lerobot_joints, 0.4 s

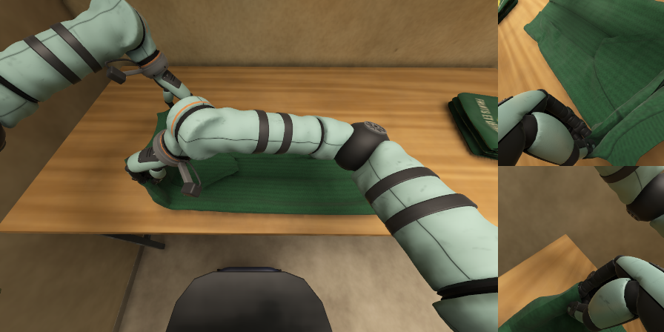R joints 92 18 -61 103 86 -63 29, 382 211 99, 0 25 -97, 0 97 25, 0, tips 14 38 102, 17 49 105, 4 46 104. L joints 95 60 -63 80 137 -101 -17, 593 200 102, 0 31 -95, 0 95 31, 0, tips 12 -35 103, 15 -48 105, 3 -46 104. Torso joints 136. Base. Head 0 42. Camera 217 1 426, 53 0 -85, 0 -100 0
{"right_j1.pos": 91.7, "right_j2.pos": 17.7, "right_j3.pos": -60.7, "right_j4.pos": 102.9, "right_j5.pos": 85.7, "right_j6.pos": -63.3, "right_j7.pos": 29.0, "right_grip.pos": 0, "right_thumb_x.pos": 13.7, "right_thumb_y.pos": 37.9, "right_thumb_z.pos": 102.1, "right_index_x.pos": 16.8, "right_index_y.pos": 49.2, "right_index_z.pos": 105.2, "right_middle_x.pos": 3.5, "right_middle_y.pos": 45.6, "right_middle_z.pos": 103.6, "left_j1.pos": 94.8, "left_j2.pos": 60.0, "left_j3.pos": -63.5, "left_j4.pos": 79.9, "left_j5.pos": 137.1, "left_j6.pos": -101.2, "left_j7.pos": -17.3, "left_grip.pos": 0, "left_thumb_x.pos": 12.2, "left_thumb_y.pos": -35.0, "left_thumb_z.pos": 103.0, "left_index_x.pos": 15.4, "left_index_y.pos": -47.7, "left_index_z.pos": 105.0, "left_middle_x.pos": 3.1, "left_middle_y.pos": -46.3, "left_middle_z.pos": 104.1, "t1.pos": 135.6, "forward.pos": 0.0, "left.pos": 0.0, "turn_left.pos": 0.0, "pan.pos": 0.1, "tilt.pos": 42.0}

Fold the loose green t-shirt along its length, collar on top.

{"right_j1.pos": 85.5, "right_j2.pos": 25.2, "right_j3.pos": -56.5, "right_j4.pos": 112.3, "right_j5.pos": 84.0, "right_j6.pos": -59.1, "right_j7.pos": 26.5, "right_grip.pos": 0, "right_thumb_x.pos": 15.6, "right_thumb_y.pos": 51.6, "right_thumb_z.pos": 95.9, "right_index_x.pos": 17.1, "right_index_y.pos": 35.5, "right_index_z.pos": 99.8, "right_middle_x.pos": 4.2, "right_middle_y.pos": 43.4, "right_middle_z.pos": 102.1, "left_j1.pos": 102.3, "left_j2.pos": 53.3, "left_j3.pos": -69.1, "left_j4.pos": 77.9, "left_j5.pos": 136.2, "left_j6.pos": -107.1, "left_j7.pos": -8.2, "left_grip.pos": 0, "left_thumb_x.pos": 15.1, "left_thumb_y.pos": -51.2, "left_thumb_z.pos": 95.6, "left_index_x.pos": 16.5, "left_index_y.pos": -33.9, "left_index_z.pos": 99.3, "left_middle_x.pos": 3.6, "left_middle_y.pos": -41.0, "left_middle_z.pos": 101.5, "t1.pos": 135.5, "forward.pos": 0.1, "left.pos": 0.0, "turn_left.pos": 0.0, "pan.pos": 0.0, "tilt.pos": 41.9}
